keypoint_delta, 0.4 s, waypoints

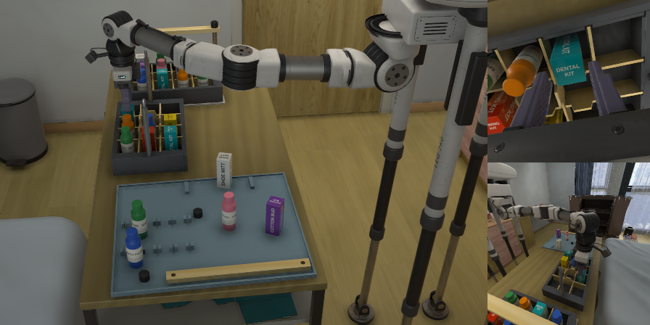R -319 842 1473, 0 100 -1, -10 1 99, 42. Base. Camera 959, 0 58 82, 100 0 0

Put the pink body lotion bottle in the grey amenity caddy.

R550460450500500505500500495 B500500500
